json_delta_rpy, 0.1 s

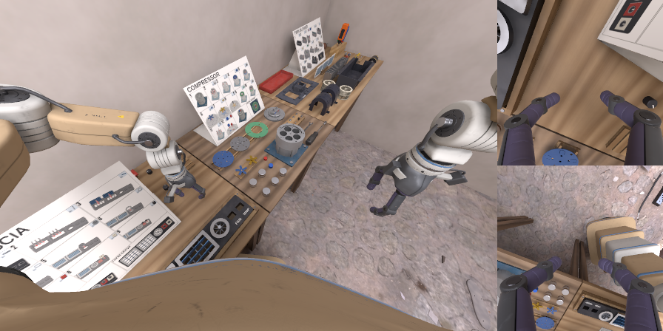R 297 -302 250, 0 0 -100, -98 21 0, 50, tips 0 -34 146, 0 33 146. L 341 241 80, -1 0 -100, 4 100 0, 55, tips 0 36 146, 0 -36 146. Base. Camera 89 5 647, 58 5 -81, 8 -100 0

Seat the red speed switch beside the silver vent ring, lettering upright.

{"left": {"position": {"x": 15.7, "y": 19.4, "z": -1.1}, "rotation": {"roll": -0.1, "pitch": -0.1, "yaw": 5.1}}}
